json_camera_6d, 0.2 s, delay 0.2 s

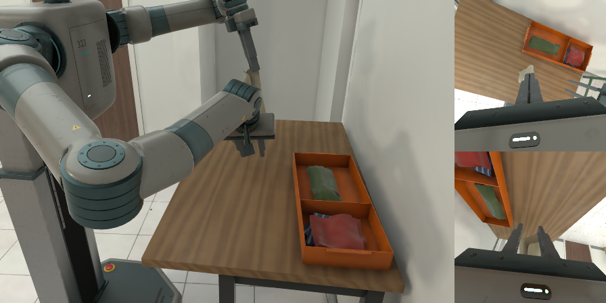R 68 0 949, 16 40 90, -99 2 17, 40. L 84 -261 1088, 31 89 35, 31 25 -92, 2. Base. Camera 625, -1 -89 -45
{"right": {"position": [0.068, 0.000, 0.949], "rotation": [-0.053, 0.915, -0.401, -0.986, 0.016, 0.168], "gripper": 0.040}, "left": {"position": [0.084, -0.261, 1.088], "rotation": [0.897, -0.393, 0.201, 0.314, 0.248, -0.916], "gripper": 0.002}, "base": [0.000, 0.000, 0.000]}

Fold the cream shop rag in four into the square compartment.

{"right": {"position": [0.068, 0.000, 0.949], "rotation": [-0.053, 0.914, -0.401, -0.986, 0.016, 0.168], "gripper": 0.040}, "left": {"position": [0.081, -0.249, 1.078], "rotation": [0.956, -0.259, -0.141, -0.039, 0.363, -0.931], "gripper": 0.000}, "base": [0.000, 0.000, 0.000]}
